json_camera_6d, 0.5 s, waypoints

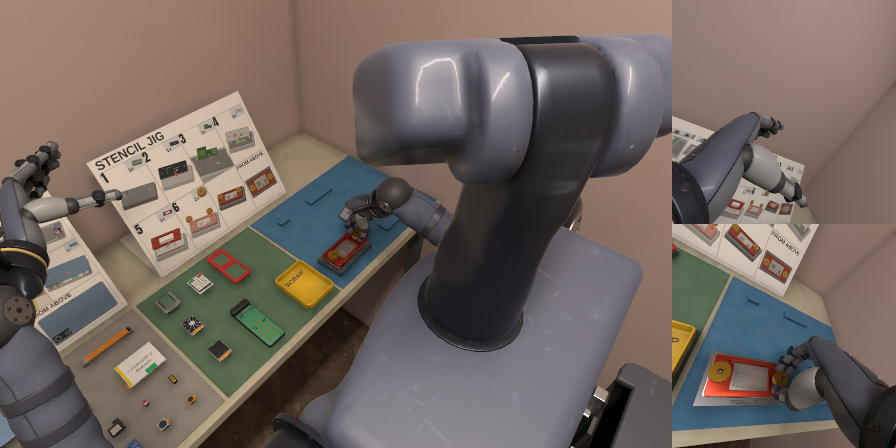R 52 21 1088, -1 72 70, -47 -62 63, 19, tips 16 30 124, 24 63 125, 6 64 125, -10 41 57, -22 42 51. L -355 -71 619, 49 -55 68, 82 55 -15, 96, tips 15 12 123, 21 -106 124, 4 -106 125, -13 -107 122, -28 -104 102. Base. Camera 824, 0 -71 -70
{"right": {"position": [0.052, 0.021, 1.088], "rotation": [-0.882, 0.321, -0.345, -0.471, -0.621, 0.627], "gripper": 0.019, "thumb": [0.016, 0.030, 0.124], "index": [0.024, 0.063, 0.125], "middle": [0.006, 0.064, 0.125], "ring": [-0.010, 0.041, 0.057], "little": [-0.022, 0.042, 0.051]}, "left": {"position": [-0.355, -0.071, 0.619], "rotation": [0.292, -0.632, -0.718, 0.822, 0.550, -0.150], "gripper": 0.096, "thumb": [0.015, 0.012, 0.123], "index": [0.021, -0.106, 0.124], "middle": [0.004, -0.106, 0.125], "ring": [-0.013, -0.107, 0.122], "little": [-0.028, -0.104, 0.102]}, "base": [0.000, 0.000, 0.000]}

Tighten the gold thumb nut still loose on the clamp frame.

{"right": {"position": [0.050, 0.021, 1.087], "rotation": [-0.999, -0.037, 0.037, 0.052, -0.699, 0.714], "gripper": 0.004, "thumb": [0.017, 0.039, 0.122], "index": [0.023, 0.058, 0.124], "middle": [0.006, 0.060, 0.123], "ring": [-0.010, 0.043, 0.056], "little": [-0.021, 0.041, 0.052]}, "left": {"position": [-0.355, -0.071, 0.619], "rotation": [0.292, -0.632, -0.718, 0.822, 0.550, -0.150], "gripper": 0.096, "thumb": [0.015, 0.012, 0.123], "index": [0.021, -0.106, 0.124], "middle": [0.004, -0.106, 0.125], "ring": [-0.013, -0.107, 0.122], "little": [-0.028, -0.104, 0.102]}, "base": [0.000, 0.000, 0.000]}
